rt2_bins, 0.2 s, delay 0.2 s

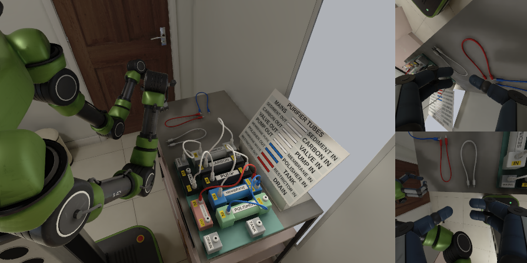R 435 285 1142, 17 26 -95, 2 -97 -26, 27, tips 0 -22 129, 12 22 130, -12 21 130. L 493 502 986, 20 -57 -80, 67 67 -31, 26, tips 0 22 129, 12 -21 130, -12 -21 131. Base. Camera 250 -514 1757, 30 65 -70, 91 -41 1

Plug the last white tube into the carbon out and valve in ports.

0 127 129 86 113 139 127 200 128 128 128 128 128 128 128 128 128 128 128 128 128 128 128 203 128 128 128 128 128 128 128 128 128 128 128 128
